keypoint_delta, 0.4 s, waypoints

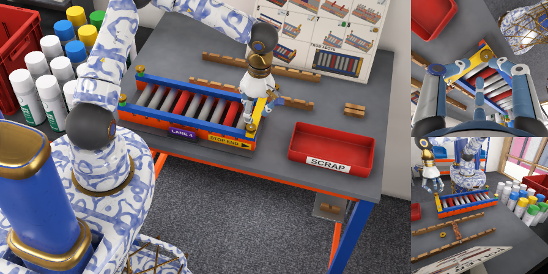R 127 941 918, -1 100 0, -100 -1 -5, 39, tips 0 -27 146, 24 14 146, -24 15 146. Base. Camera 1077, -1 75 66, 100 1 0

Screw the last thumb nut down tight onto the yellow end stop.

R522499558485499542516499454t500500500i501499500m500500500 B500500500
